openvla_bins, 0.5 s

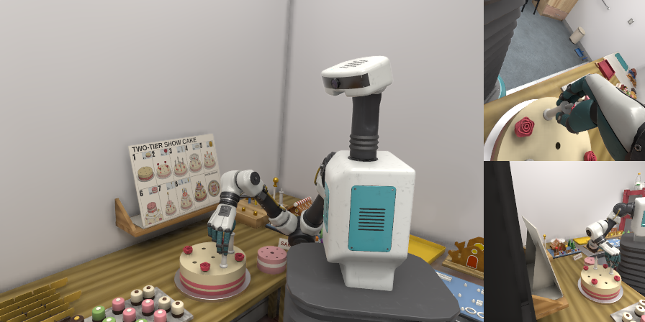R -56 279 1137, -11 98 18, -22 15 -96, 6, tips 15 35 124, 24 58 125, 6 54 125, -10 43 56, -22 41 51. Base. Camera 691, 4 -97 -25

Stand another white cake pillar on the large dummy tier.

127 125 127 128 128 128 41 126 107 135 131 144 133 128 138 131 128 128 128 128 128 128 128 128 128
